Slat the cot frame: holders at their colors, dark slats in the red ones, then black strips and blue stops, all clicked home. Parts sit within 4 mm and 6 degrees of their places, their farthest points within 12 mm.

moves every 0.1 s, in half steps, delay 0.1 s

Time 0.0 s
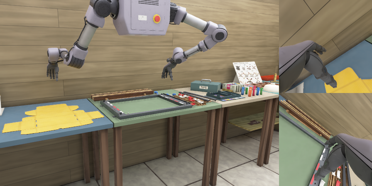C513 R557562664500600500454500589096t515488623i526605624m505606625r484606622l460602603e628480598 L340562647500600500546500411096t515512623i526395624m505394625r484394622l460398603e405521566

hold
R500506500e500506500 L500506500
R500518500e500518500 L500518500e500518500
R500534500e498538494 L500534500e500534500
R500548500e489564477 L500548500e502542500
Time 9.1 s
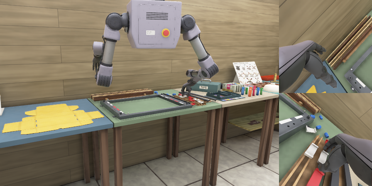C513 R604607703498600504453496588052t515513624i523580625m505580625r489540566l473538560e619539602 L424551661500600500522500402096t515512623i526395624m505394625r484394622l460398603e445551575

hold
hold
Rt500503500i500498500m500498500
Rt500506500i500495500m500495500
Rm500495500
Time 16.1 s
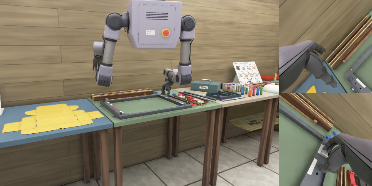C513 R559605701501600499455501589049t515513624i523577624m505577624r489540566l473538559e576553600 L424551661500600500522500402096t515512623i526395624m505394625r484394622l460398603e446551575

R505538482i501507502
R505530484i501508502m500509503
R505518486m500510503
R504494492i501508501
R510472499
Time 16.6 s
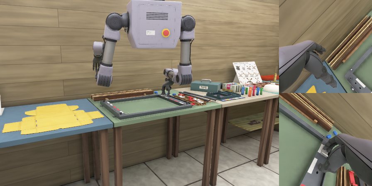C513 R560604700501600498455503589052t515513624i524580626m505580625r489540566l473538559e576553600 L424551661500600500522500402096t515512623i526395624m505394625r484394622l460398603e445551575

R536452502498500498500i500501500
R566448497504500502500i500496499m500496499
R591468489506500502500i500495499m500494498
R599486487506500504500
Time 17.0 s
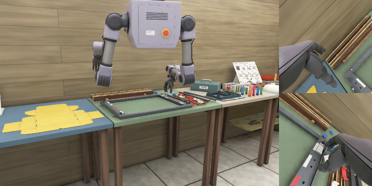C513 R567597700502600497455504589057t515513624i524584626m505586627r489540566l473538559e585552600 L424551661500600500522500402096t515512623i526395624m505394625r484394622l460398603e445551575

R601502489506500504500
R595510489508498504500i500499500m500499500
R573516492
R548518495504500502500
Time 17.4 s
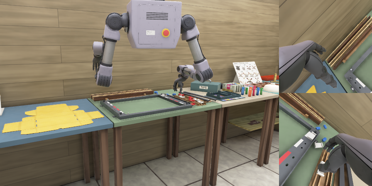C513 R588596697499600501455498589053t515513624i524581625m505581625r489540566l473538559e611544596 L424551661500600500522500402096t515512623i526395624m505394625r484394622l460398603e445551575

R522512499
hold
hold
hold
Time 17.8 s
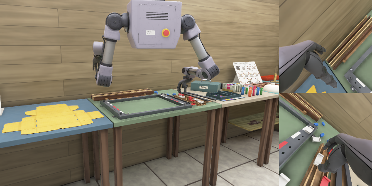C513 R594598697498600503454496589053t515513624i524580625m505581625r489540566l473538559e618541595 L424551661500600500522500402096t515512623i526395624m505394625r484394622l460398603e445551575

hold
hold
R498502500
hold
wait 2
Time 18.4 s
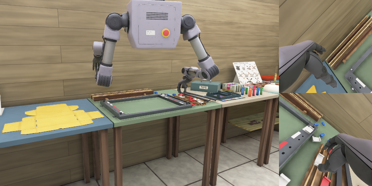C513 R594598697498600503455497589053t515513624i524580625m505581625r489540566l473538559e617541595 L424551661500600500522500402096t515512623i526395624m505394625r484394622l460398603e445551575

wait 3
R500508498
R500520498500498502500
R502532500
R502538500502498500500
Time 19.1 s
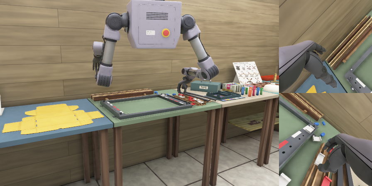C513 R594599697498600503454496589053t515513624i524580625m505581625r489540566l473538559e617541595 L424551661500600500522500402096t515512623i526395624m505394625r484394622l460398603e445551575

R500532500
R500524498
hold
hold
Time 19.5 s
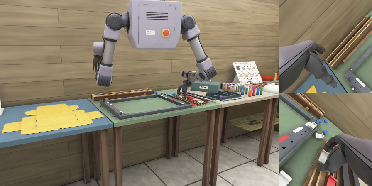C513 R594607696498600504453496588053t515513624i524580625m505581625r489540566l473538559e613543595 L424551661500600500522500402096t515512623i526395624m505394625r484394622l460398603e445551575

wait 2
Rt500502500i500498500m500498500
Rt500505500i500495500m500495500
Rm500495500
Rt500504500i500495500m500495500
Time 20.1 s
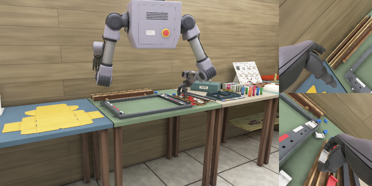C513 R594607697498600504453496588049t515515624i523578625m505578625r489540566l473538559e613543595 L424551661500600500522500402096t515512623i526395624m505394625r484394622l460398603e445551575

Rt500499500i500495500m500495500
Rt500501500i500500501m500499500
Rt501518497i500494499m500493498r500500499l500500499
Rt503536490i499486496m500487495r500500497l500500497
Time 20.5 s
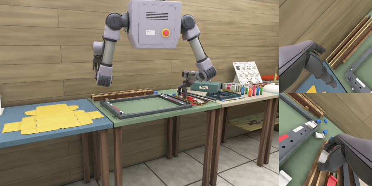C513 R594607697498600504453496588044t515515624i523574626m505574625r489540566l473538559e613543595 L424551661500600500522500402096t515512623i526395624m505394625r484394622l460398603e445551575

Rt504544483i498478493m500480492
R500492500t504542484m500479492r500500497l500500498
R498478500t505543483i498476493m500477491r500500497l500500498
R496458500l500500498
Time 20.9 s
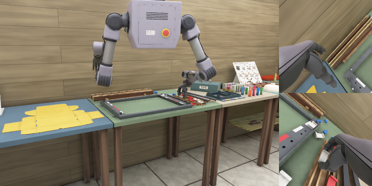C513 R594606696498600504453496588040t514520624i523574625m505574625r489540563l473538556e614543595 L424551661500600500522500402096t515512623i526395624m505394625r484394622l460398603e445551575

R486442499t506543483r500500497l500500498
R462442494
R434454491i498477494m500477492r500501497l500501498
R414476490498500500500
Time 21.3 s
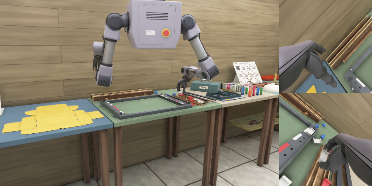C513 R590596696498600504453495588040t514519624i523574625m505574625r489540559l473538554e616542594 L424551661500600500522500402096t515512623i526395624m505394625r484394622l460398603e445551575

R410494489
R410514489t507543482r500501499l500501498
R421528488
R444534491
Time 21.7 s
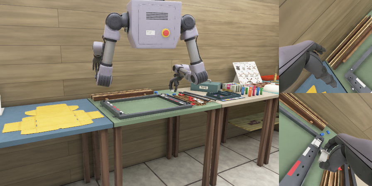C513 R572594694498600503453496588039t514519624i523574625m505574625r488541557l473539552e596550591 L424551661500600500522500402096t515512623i526395624m505394625r484394622l460398603e446551575

R470532496t506543483i498476493r500501499l500501500
R490520499
hold
hold
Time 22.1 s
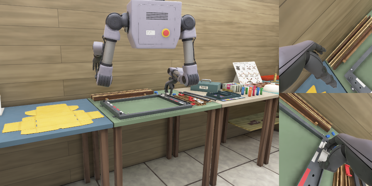C513 R564600692498600503453496588039t515520624i523574625m505574625r488543556l472540551e585552590 L424551661500600500522500402096t515512623i526395624m505394625r484394622l460398603e446551575

hold
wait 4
R502506500
R502512502
R502518502
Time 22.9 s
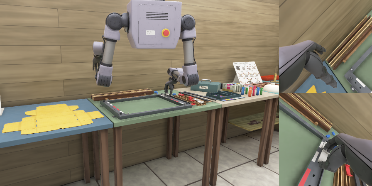C513 R564600692498600503453496588039t515519624i523574625m505574625r488543556l472540551e585552590 L424551661500600500522500402096t515512623i526395624m505394625r484394622l460398603e445551575

R500520502500498500500
R500522500
R500518500
R500518498
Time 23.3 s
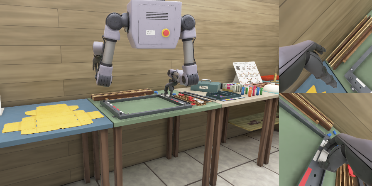C513 R565604693498600503452496588039t516519624i523574625m505574625r488543556l472540551e585552591 L424551661500600500522500402096t515512623i526395624m505394625r484394622l460398603e445551575

R500516498
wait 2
R500508498t502524495i499488498m500489497
R502502500t500501500i500500501m500499500
Rt500499500i500501500m500501500
